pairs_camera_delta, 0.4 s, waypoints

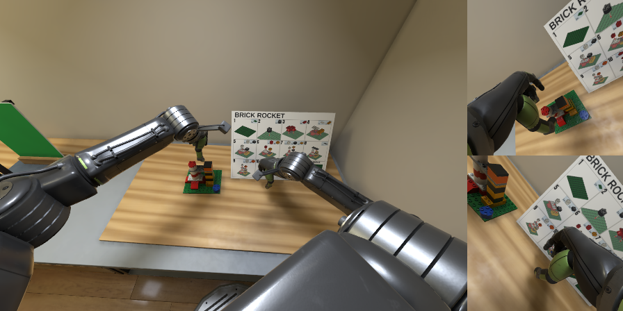R 120 94 676, -2 69 72, -29 -70 66, 28, tips 15 17 124, 15 76 125, 6 44 74, -10 41 66, -22 39 60. L -105 -16 617, 1 69 72, -1 72 -69, 43, tips 14 -7 119, 15 -87 120, 6 -43 74, -10 -40 66, -22 -39 59. Base. Head -31 46. Camera 662, 0 -69 -72

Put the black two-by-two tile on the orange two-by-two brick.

R: position x=+0 y=+0 z=+0 thumb thumb_x=+0 thumb_y=+0 thumb_z=+0 index index_x=+0 index_y=+0 index_z=+0 middle middle_x=+0 middle_y=+0 middle_z=+1 ring ring_x=+0 ring_y=+0 ring_z=+0 little little_x=+1 little_y=+0 little_z=+0 | L: position x=-5 y=+75 z=-43 rotation rx=-0.6 ry=+0.0 rz=+0.0 grip=+1 thumb thumb_x=+0 thumb_y=+0 thumb_z=+0 index index_x=+0 index_y=+0 index_z=+0 middle middle_x=+0 middle_y=+0 middle_z=+0 ring ring_x=+0 ring_y=+0 ring_z=-1 little little_x=+0 little_y=+0 little_z=+0 | head pan=+0.1 tilt=+0.0
